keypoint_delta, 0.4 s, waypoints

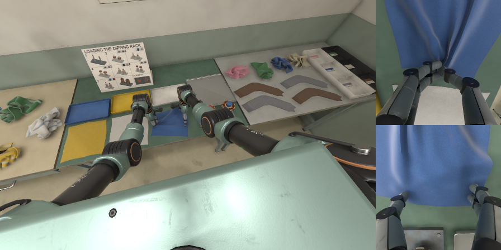R -35 750 485, -7 100 -4, -24 2 97, 119, tips 0 -69 146, 12 68 147, -12 67 147. L -223 744 431, 7 100 2, 24 0 -97, 0, tips 0 8 144, 12 -1 146, -12 -1 145. Base. Camera 769, 0 88 48, 100 0 0

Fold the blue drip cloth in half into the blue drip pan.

R496503495507503503505496512t500500500i500499500m500504499 L500501500t500469479i500524486m500523486 B500500500
